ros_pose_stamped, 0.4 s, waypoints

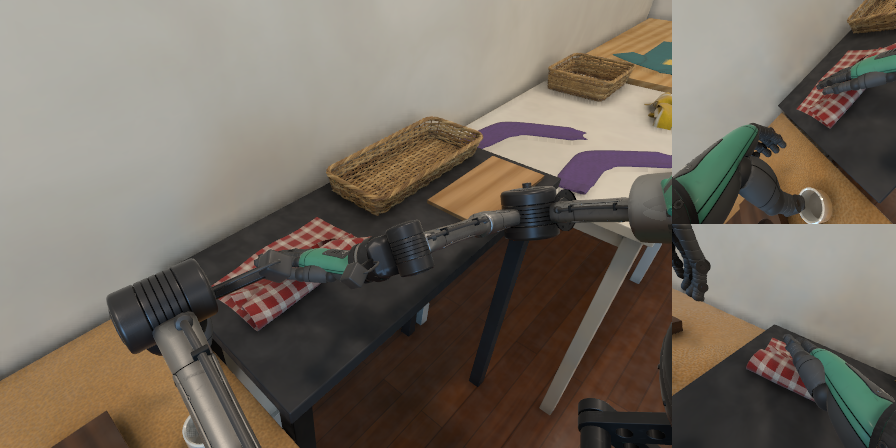R 639 11 854, 32 29 -90, 93 -28 24, 30, tips 55 104 75, 27 144 97, 4 154 102, -18 145 97, -40 123 85. L 675 194 949, 0 -1 -100, -82 57 -1, 72, tips 15 -3 125, 21 -91 125, 4 -90 125, -12 -91 122, -28 -92 108. Base. Camera 378 420 1396, 33 -71 -61, -91 -41 -2
right_pose: {position: {x: 0.6388, y: 0.0114, z: 0.8542}, orientation: {x: -0.768, y: -0.601, z: -0.219, w: 0.018}}
right_gripper: {position: 0.0299}
right_thumb: {thumb_x: 0.0553, thumb_y: 0.1038, thumb_z: 0.0748}
right_index: {index_x: 0.0267, index_y: 0.1436, index_z: 0.0969}
right_middle: {middle_x: 0.0043, middle_y: 0.1538, middle_z: 0.1019}
right_ring: {ring_x: -0.0175, ring_y: 0.1449, ring_z: 0.0973}
right_little: {little_x: -0.0404, little_y: 0.1230, little_z: 0.0848}
left_pose: {position: {x: 0.6754, y: 0.1945, z: 0.9486}, orientation: {x: -0.464, y: 0.886, z: -0.003, w: 0.001}}
left_gripper: {position: 0.0722}
left_thumb: {thumb_x: 0.0152, thumb_y: -0.0031, thumb_z: 0.1246}
left_index: {index_x: 0.0207, index_y: -0.0905, index_z: 0.1254}
left_middle: {middle_x: 0.0040, middle_y: -0.0901, middle_z: 0.1253}
left_ring: {ring_x: -0.0124, ring_y: -0.0908, ring_z: 0.1218}
left_little: {little_x: -0.0280, little_y: -0.0922, little_z: 0.1081}
base: {forward: 0.0000, left: 0.0000, turn_left: 0.000}

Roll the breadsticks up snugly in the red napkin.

right_pose: {position: {x: 0.6399, y: 0.0118, z: 0.8411}, orientation: {x: -0.776, y: -0.592, z: -0.218, w: 0.005}}
right_thumb: {thumb_x: 0.0554, thumb_y: 0.1042, thumb_z: 0.0751}
right_index: {index_x: 0.0266, index_y: 0.1434, index_z: 0.0972}
right_middle: {middle_x: 0.0044, middle_y: 0.1538, middle_z: 0.1019}
right_ring: {ring_x: -0.0176, ring_y: 0.1450, ring_z: 0.0972}
right_little: {little_x: -0.0405, little_y: 0.1224, little_z: 0.0847}
left_pose: {position: {x: 0.6753, y: 0.1943, z: 0.9488}, orientation: {x: -0.464, y: 0.886, z: -0.003, w: 0.001}}
left_gripper: {position: 0.0719}
left_thumb: {thumb_x: 0.0153, thumb_y: -0.0027, thumb_z: 0.1246}
left_index: {index_x: 0.0206, index_y: -0.0907, index_z: 0.1251}
left_middle: {middle_x: 0.0040, middle_y: -0.0902, middle_z: 0.1252}
left_ring: {ring_x: -0.0123, ring_y: -0.0909, ring_z: 0.1218}
left_little: {little_x: -0.0279, little_y: -0.0926, little_z: 0.1085}
base: {forward: 0.0001, left: 0.0000, turn_left: 0.000}
